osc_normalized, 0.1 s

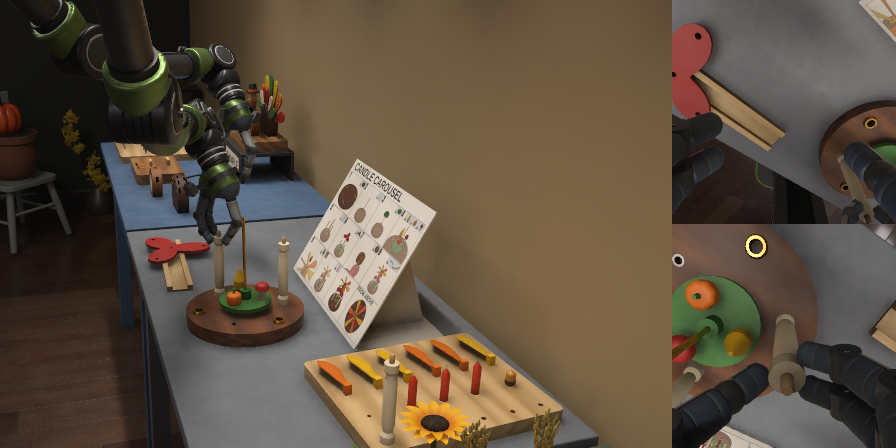R 502 46 161, -1 0 -100, -11 99 0, 16, tips 0 -17 143, 12 16 146, -12 15 145. L 665 191 249, -13 -3 -99, 5 -100 3, 75, tips 0 47 145, 12 -46 147, -12 -45 147. Base. Camera -458 -1070 685, 72 61 -32, 65 -76 3

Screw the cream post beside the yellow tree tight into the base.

[0.001, 0.003, 0.003, 0.001, 0.002, 0.325, 0.76, 0.000, 0.000, 0.000, 0.000, 0.000, 0.000, 0.000, 0.000, 0.000, 0.000, 0.000, 0.000, 0.000, 0.000, 0.000, -0.20, 0.000, 0.000, 0.000, 0.000, 0.000, 0.000, 0.000, 0.000, 0.000, 0.000, 0.000, 0.000]
